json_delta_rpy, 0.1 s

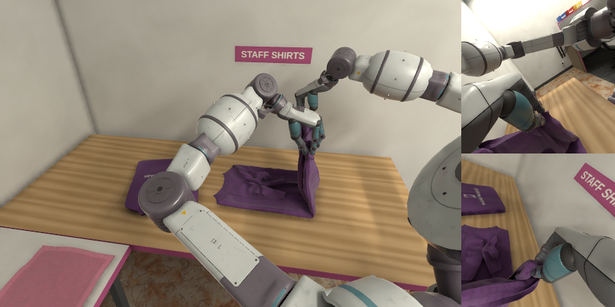R 879 -135 1077, -10 -3 -99, 93 35 -10, 0, tips 21 48 154, 28 67 155, 6 62 153. L 677 -33 1078, -13 -24 -96, 44 85 -27, 0, tips 22 -44 154, 31 -65 156, 5 -64 155. Base. Camera -15 440 1573, 81 -24 -54, -29 -96 -2

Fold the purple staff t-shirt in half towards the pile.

{"right": {"position": {"x": 7.8, "y": 13.7, "z": -3.5}, "rotation": {"roll": -0.2, "pitch": 0.5, "yaw": 0.3}}, "left": {"position": {"x": 7.9, "y": 15.2, "z": -2.7}, "rotation": {"roll": -0.4, "pitch": 0.0, "yaw": 0.0}}}
